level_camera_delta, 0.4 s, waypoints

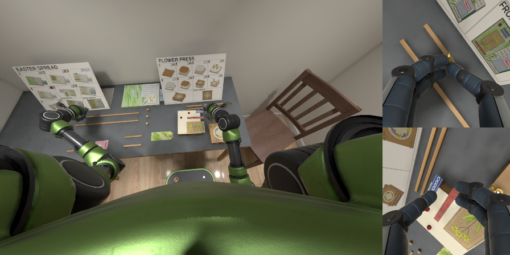R 99 676 405, -14 88 45, 55 45 -70, 25, tips 0 -22 146, 12 20 147, -12 20 147. L -680 700 402, -38 85 37, 59 -8 80, 0, tips 0 8 144, 12 -6 146, -12 -6 146. Base. Camera 781, 0 91 41, 100 0 0

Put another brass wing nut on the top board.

R500500500500500500499t500500499i500500499m500500500 L500500500500500500500t500493497i500505497m500506498 B473389500
